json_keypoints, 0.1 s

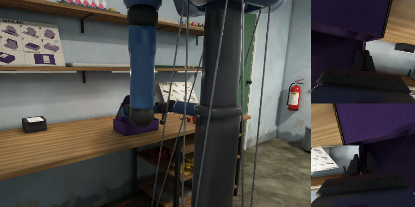R 572 -101 116, 94 7 -32, -7 100 3, 24. L 552 119 119, 93 10 -35, -12 99 -2, 7. Base. Camera -677 590 424, 85 -49 -17, -50 -87 2
{"right": {"points": [458.5, -109.8, 155.0, 573.2, -123.2, 115.6, 570.3, -79.2, 116.9]}, "left": {"points": [440.3, 106.2, 161.0, 550.5, 132.1, 118.8, 553.7, 105.1, 119.4]}, "base": [0.0, 0.0, 0.000]}

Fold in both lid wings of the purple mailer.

{"right": {"points": [458.5, -109.8, 153.6, 573.5, -123.5, 115.2, 570.6, -79.5, 116.1]}, "left": {"points": [438.3, 105.8, 153.5, 549.6, 131.5, 114.2, 552.7, 105.3, 114.8]}, "base": [0.1, -0.1, 0.000]}
